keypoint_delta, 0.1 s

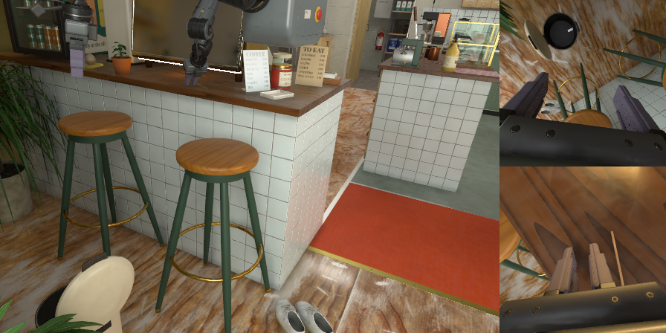R -249 316 1601, -33 77 54, 86 0 51, 22. L -449 170 969, -16 98 7, -34 -12 93, 94. Base. Camera 1268, 2 41 91, 100 -5 0

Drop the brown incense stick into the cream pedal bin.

R523482493489502491513502506 L500500500
